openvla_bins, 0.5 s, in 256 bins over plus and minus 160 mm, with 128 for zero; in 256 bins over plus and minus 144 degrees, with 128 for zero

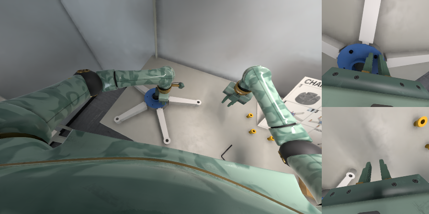R 371 -24 605, 0 46 89, 74 59 -31, 24. L 17 -34 641, 0 47 88, -9 88 -46, 16. Base. Camera 617, 0 -46 -89

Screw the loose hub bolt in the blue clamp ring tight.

128 128 128 128 128 128 56 128 128 128 128 107 89 36 128 128 128
